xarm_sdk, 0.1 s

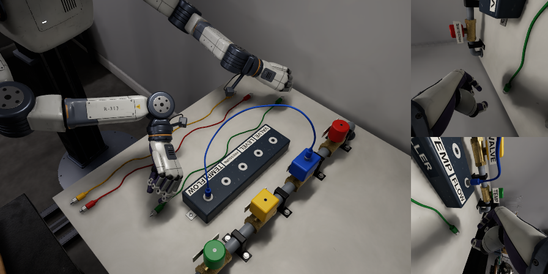R 669 -199 89, -9 -66 -75, 99 -14 1, 16, tips 15 25 124, 15 68 125, 7 44 74, -10 40 66, -21 39 60. L 723 379 89, 9 80 -60, -99 11 0, 16, tips 15 -25 124, 16 -69 125, 6 -44 74, -10 -41 66, -21 -39 59. Base. Camera 1020 -456 807, -39 52 -76, 80 60 0
right.set_servo_cartesian([669.2, -199.1, 88.6, 179.6, 41.4, 81.9])
right.set_gripper_position(140)
right.move_thumb(15.4, 25.3, 124.4)
right.move_index(14.9, 68.5, 125.0)
right.move_middle(6.7, 43.7, 74.3)
right.move_ring(-9.6, 40.4, 66.0)
right.move_little(-21.3, 38.9, 59.7)
left.set_servo_cartesian([723.4, 378.9, 89.0, -179.9, 53.2, -96.1])
left.set_gripper_position(143)
left.move_thumb(14.8, -25.2, 124.5)
left.move_index(15.6, -69.1, 125.2)
left.move_middle(6.2, -43.8, 74.2)
left.move_ring(-9.8, -40.6, 65.8)
left.move_little(-21.1, -39.3, 59.4)
base.move(0.0, 0.0, 0.0)

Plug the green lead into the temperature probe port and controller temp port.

right.set_servo_cartesian([668.1, -200.7, 56.9, 179.6, 42.8, 84.4])
right.set_gripper_position(138)
right.move_thumb(15.4, 25.5, 124.4)
right.move_index(15.0, 68.2, 124.9)
right.move_middle(6.6, 43.8, 73.9)
right.move_ring(-9.7, 40.3, 65.8)
right.move_little(-20.8, 39.0, 59.2)
left.set_servo_cartesian([723.4, 377.4, 57.0, -179.9, 53.2, -97.1])
left.set_gripper_position(141)
left.move_thumb(14.5, -24.8, 124.7)
left.move_index(15.5, -68.8, 125.1)
left.move_middle(5.8, -43.5, 73.6)
left.move_little(-20.8, -39.3, 59.5)
base.move(0.1, 0.1, 0.0)
